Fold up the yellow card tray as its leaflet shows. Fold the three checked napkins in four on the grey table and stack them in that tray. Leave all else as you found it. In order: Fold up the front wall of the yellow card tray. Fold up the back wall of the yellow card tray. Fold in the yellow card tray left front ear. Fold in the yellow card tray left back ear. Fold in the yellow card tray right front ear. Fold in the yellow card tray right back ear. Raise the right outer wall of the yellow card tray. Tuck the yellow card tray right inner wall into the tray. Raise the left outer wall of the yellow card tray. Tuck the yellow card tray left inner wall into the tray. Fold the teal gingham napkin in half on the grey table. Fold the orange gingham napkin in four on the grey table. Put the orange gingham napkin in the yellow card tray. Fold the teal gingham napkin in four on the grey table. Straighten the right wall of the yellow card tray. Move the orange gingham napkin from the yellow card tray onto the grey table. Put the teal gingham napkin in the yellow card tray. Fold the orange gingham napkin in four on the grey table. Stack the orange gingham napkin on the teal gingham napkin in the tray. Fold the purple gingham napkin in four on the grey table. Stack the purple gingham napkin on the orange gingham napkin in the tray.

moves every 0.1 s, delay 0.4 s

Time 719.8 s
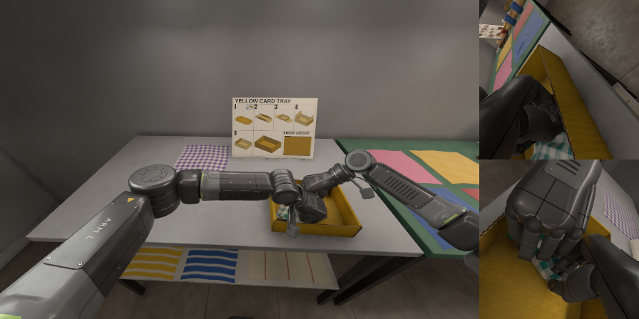C538 R557624338498600500401498510002t516537625i522554626m504553626r487547621l472549610e613578269 L551624321508597522401506510000t513463625i523450625m502449626r487453621l473451609e446570308 E502534

Rt503539479i497478490m501487494 Lt509461479
hold
hold
R500502500500501499500t503539479i496476489
Rm504488494
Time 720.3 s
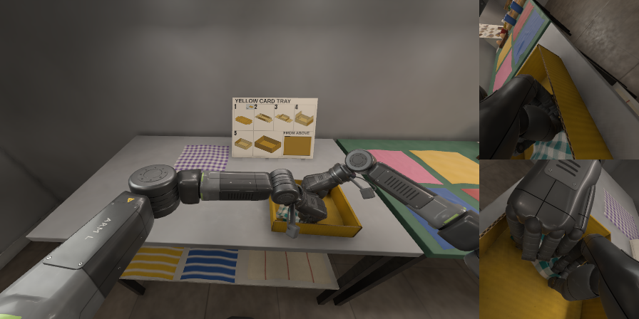C538 R557624338498600500401498510000t517539625i522554626m504553626r487547621l473549610e613578269 L551624321508597522401506510000t511460624i522451625m501450626r487453621l473451609e446570308 E502534

hold
Rm503487493
hold
hold
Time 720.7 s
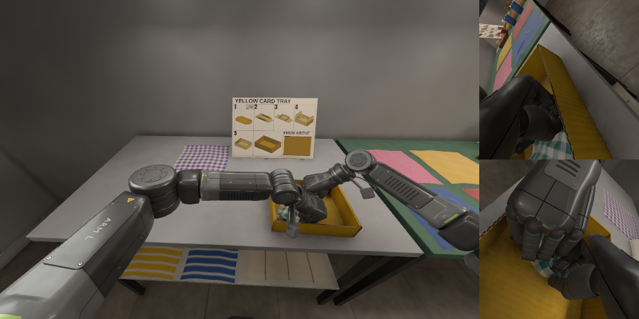C538 R557624338498600500401498511000t518540625i523554626m501551626r487547621l473549610e613578269 L551624321508597522401506510000t511460624i522451625m501450626r487453621l473451609e446570308 E502534

hold
hold
R499500498 L498499500
R498497498 L498496500500500501500
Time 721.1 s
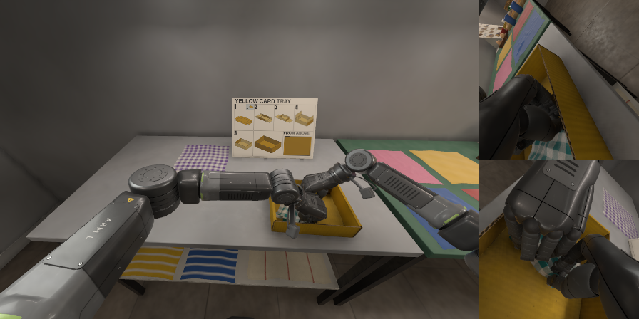C538 R558623338499600500401498511000t520540625i523554627m508552626r487547621l473549610e613578269 L551624321508597522401506510000t511460624i522451625m501450626r487453621l473451609e446570308 E502534

R496492499 L497491500
R495488500500500499500 L497486499500500501500
R494485500 L497484499500500502500
R494484500500500499500i496475488 L497483499
R494484499 L498483499
R494484500500500499500 L498485500500500501500
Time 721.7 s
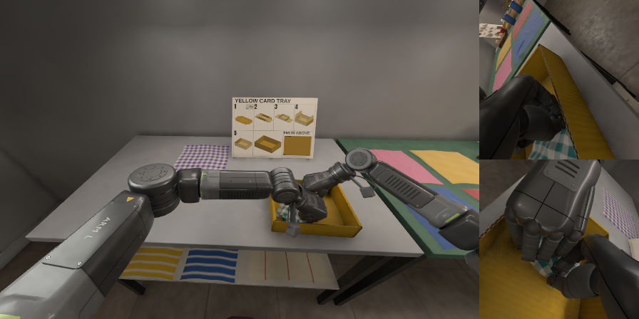C538 R557622338499600500401499511000t520541625i523555627m508551626r487547621l473549610e613578269 L550623321507597522401505510000t511460624i522451625m502451626r487453621l473451609e446569308 E502534

R495487500 L498488500
R497490500 L498490499500500501500
hold
hold
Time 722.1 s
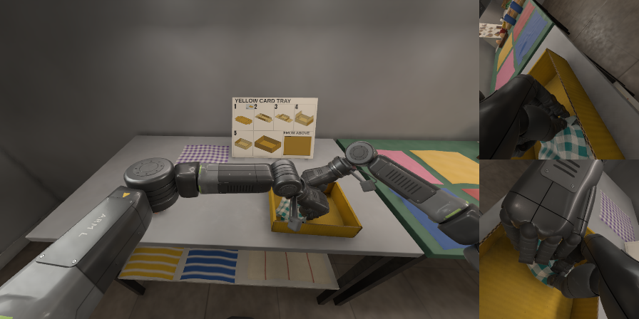C538 R555617338500600500401500511000t520541625i522555627m508551626r487547621l473549610e612576270 L549616321505598522401503510000t511460624i522451625m502451626r487453621l473451609e445565309 E502534

R499499499
hold
hold
R498496499 L498496500
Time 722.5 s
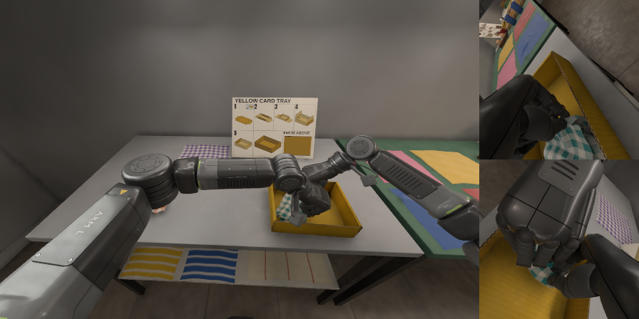C538 R554613339500600500401500511000t520541625i522555627m508551626r487547621l473549610e612575271 L549613321504598522401501511000t511460624i522451625m502451626r487453621l473451609e446563309 E502534

R496492500 L497492500
R495487500500499500500 L497487500
R494484500 L496484500
R493482500 L496481500501499500500
R492480501 L495480500
R492480501500499500500 L495480500e498486501
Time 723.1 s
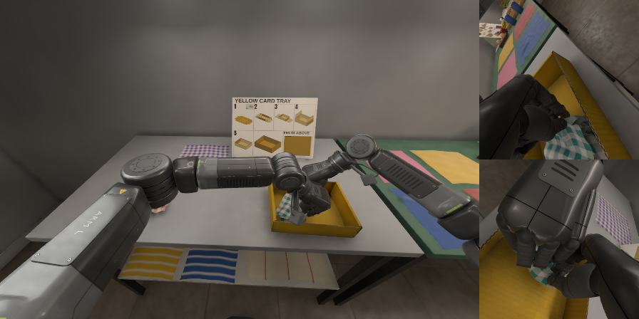C538 R554612338500600500401500511000t520541625i522555627m508551626r487547621l473549610e612574272 L549612321504598521401501510000t512460624i522451625m502451626r487453621l473451609e445563309 E502534

R493480501 L495480500500499501500
R493480501500499500500e497490506 L495480500
R493479500 L495480500
R492480500 L495480500
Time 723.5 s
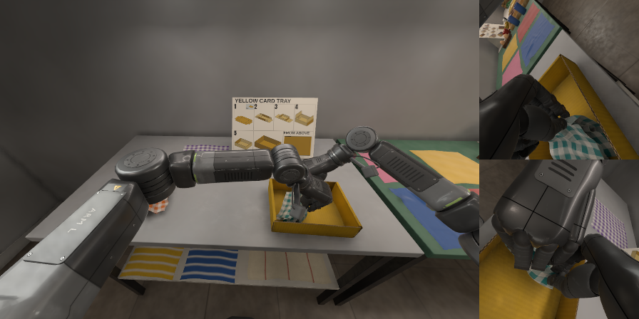C538 R551605339500600500401500510000t520541625i522555627m508551626r487547621l473549610e611572274 L547605322503597522400501510000t512460624i522451625m502451626r487453621l473451609e444559309 E502534

R492481500500499500500 L495480500500499500500
R492480501 L495480500
R493479501 L495480500
R492481500501499500500 L495481500
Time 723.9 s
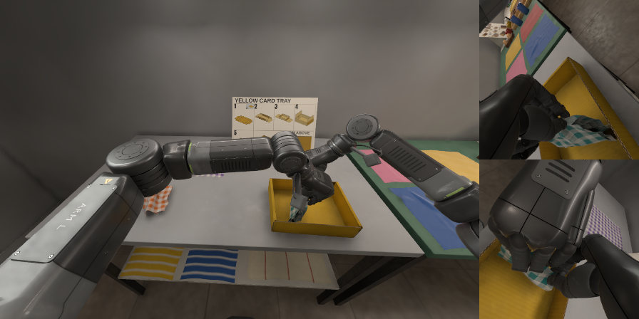C538 R549597340500600500400500509000t520541625i522555627m508551626r487547621l473549610e609568277 L546597322502597522400500509000t512460624i522451625m502451626r487453621l473451609e443553309 E502534

R493483500 L496483500500499500500
R494486500 L496486500
R496489500 L497489500
R497493499 L498493500
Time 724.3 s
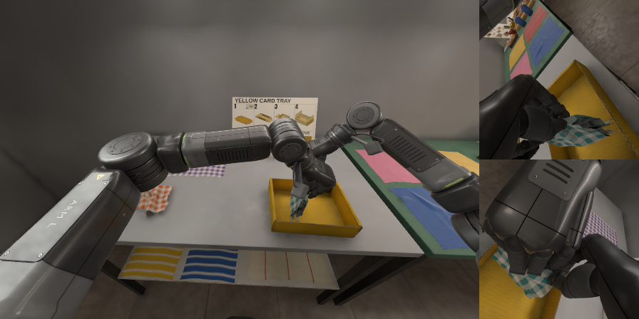C538 R546590340500600499400500508000t520541625i522555627m508551626r487547621l473549610e607566280 L544590322502597522400500508000t512460624i522451625m502451626r487453621l473451609e442550309 E502534

hold
R499499499
hold
hold
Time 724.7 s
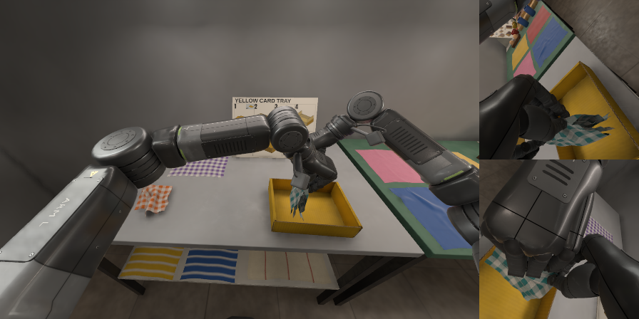C538 R544585341500600500400500507000t520541625i522555627m508551626r487547621l473549610e606563281 L543585323502597522400500507000t512460624i522451625m502451626r487453621l473451609e441547309 E502534

hold
hold
hold
hold
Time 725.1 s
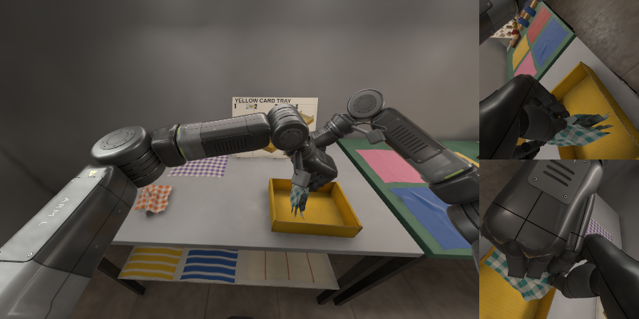C538 R544584341500600500400500507000t520541625i522555627m508551626r487547621l473549610e605563282 L543584323502597522400500507000t512460624i522451625m502451626r487453621l473451609e441547309 E502534

hold
hold
hold
hold
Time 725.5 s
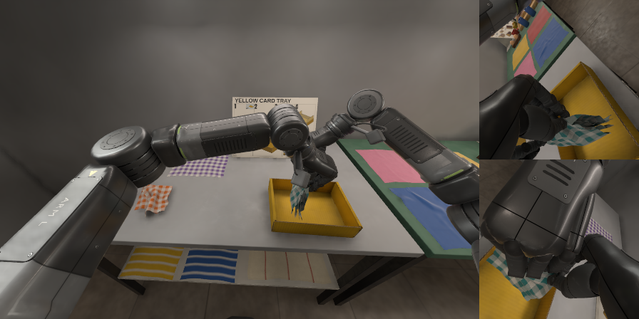C538 R544584341500600500400500507000t520541625i522555627m508551626r487547621l473549610e605563282 L543584323502597522400500507000t512460624i522451625m502451626r487453621l473451609e441547309 E502534

R498501499500500502500 L497502499501500502500
R496504500500500505500 L496505500501500505500
R494509501500500508500 L494508500501500508500
R493511501501500509500 L493511501501500510500
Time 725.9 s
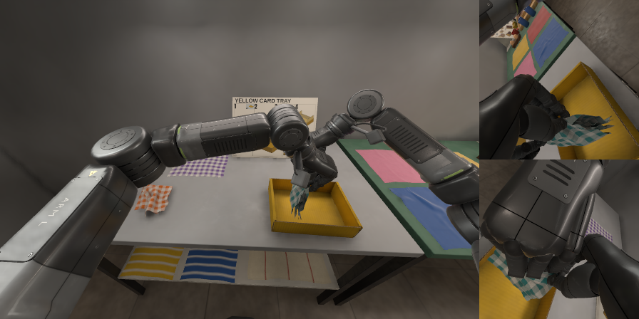C538 R544584341500600500400500507000t520541625i522555627m508551626r487547621l473549610e605563282 L543584323502597522400500507000t512460624i522451625m502451626r487453621l473451609e441547309 E502534

R491514501501500511500 L491513501501500511500
R491514501501500512500 L491514501501500512500e512493498
R493516501501500512500 L493516501501500512500
R497517500501500511500 L497517500501500511500
